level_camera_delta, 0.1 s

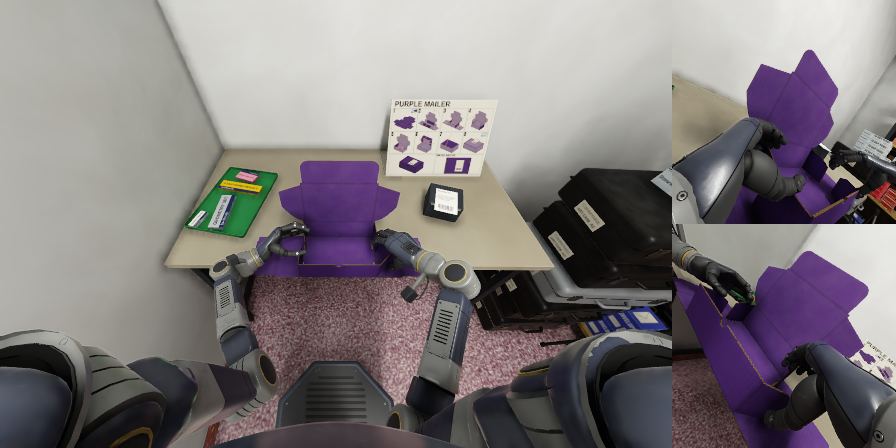R 144 590 346, -23 91 34, -52 -41 75, 70, tips 15 4 124, 21 90 125, 4 89 125, -12 90 122, -28 92 108. L -98 574 379, 99 17 -2, -7 32 -94, 54, tips 23 -17 125, 21 -84 125, 5 -86 125, -7 -92 121, -23 -92 108. Base. Head 0 52. Camera 1459, 0 79 62, 100 0 0

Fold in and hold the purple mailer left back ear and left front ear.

R500501501500500500501t500500500i500500500m500500500r500500500l500500500 L501515497495501500497t492501500i500503500m499503500r495505500l496503501 B500500500 E500500
